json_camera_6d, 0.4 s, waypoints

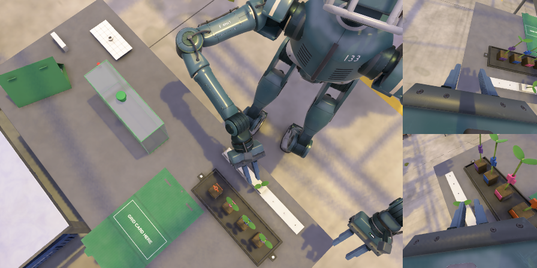R 175 149 1060, 31 86 41, -91 39 -13, 20. L 423 342 932, -53 66 53, -66 -72 22, 42. Base. Camera 1160, 0 -30 -95
{"right": {"position": [0.175, 0.149, 1.060], "rotation": [0.270, 0.330, -0.904, -0.913, 0.386, -0.132], "gripper": 0.020}, "left": {"position": [0.423, 0.342, 0.932], "rotation": [-0.524, 0.236, -0.818, -0.663, -0.716, 0.218], "gripper": 0.042}, "base": [0.000, 0.000, 0.000]}

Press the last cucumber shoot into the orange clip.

{"right": {"position": [0.185, 0.154, 1.114], "rotation": [0.393, 0.262, -0.881, -0.802, 0.567, -0.189], "gripper": 0.020}, "left": {"position": [0.423, 0.343, 0.932], "rotation": [-0.524, 0.236, -0.818, -0.663, -0.716, 0.218], "gripper": 0.042}, "base": [0.000, 0.000, 0.000]}
